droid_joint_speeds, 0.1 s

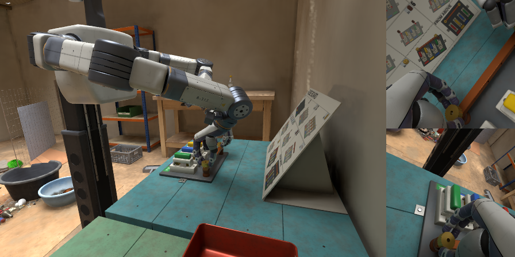R joints 80 17 -103 62 122 -89 -121, 516 -87 860, 0 -1 -100, -94 33 0, 20, tips 14 29 124, 24 64 126, 5 64 125, -10 40 61, -21 39 55. L joints 77 43 -106 114 34 -56 73, 510 111 860, -1 1 -100, -95 32 1, 19, tips 17 -29 124, 24 -62 125, 7 -65 125, -10 -40 63, -21 -39 57. Torso joints 725. Base. Camera 734 -684 1138, -38 89 -25, 92 38 -5

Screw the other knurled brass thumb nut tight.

[0.00, 0.66, 0.00, 0.78, 0.16, 1.31, 1.66, 0.95, 0.000, 0.000, 0.000, 0.000, 0.000, 0.000, 0.000, 0.000, 0.000, 0.001, 0.000, -0.017, 0.000, 0.000, 0.000, 0.44, 0.06, -0.49, -0.27, 0.97, 1.15, -1.69, 0.95, 0.000, 0.000, 0.000, 0.000, 0.000, 0.000, 0.000, 0.000, 0.000, 0.000, 0.000, 0.000, -0.002, -0.002, -0.011, -0.005, 0.000, 0.000, 0.00]
